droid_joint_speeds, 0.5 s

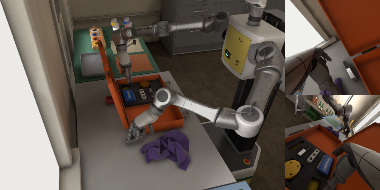R joints 69 38 -45 75 98 -80 -45, 728 -108 143, 0 0 -100, -1 100 0, 104, tips 9 -10 133, 26 112 135, 6 112 136, -11 43 71. L joints 54 57 -55 99 41 -72 68, 751 314 90, 3 0 -100, -98 -22 -3, 69, tips 9 7 133, 16 -110 135, 7 -47 80, -11 -43 71. Torso joints 663. Base. Camera 927 1069 938, -19 -76 -62, -97 24 0

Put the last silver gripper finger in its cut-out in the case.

[0.00, 0.00, 0.00, 0.00, 0.00, 0.00, 0.00, 0.00, 0.000, 0.000, 0.000, 0.000, 0.000, 0.000, 0.000, 0.000, 0.000, 0.000, 0.000, 0.000, 0.02, -0.10, -0.04, -0.08, -0.06, 0.01, 0.00, 0.33, 0.000, 0.000, 0.000, 0.000, 0.000, 0.000, 0.000, 0.000, 0.000, 0.000, 0.000, 0.000, 0.000, 0.000, 0.000, 0.000]
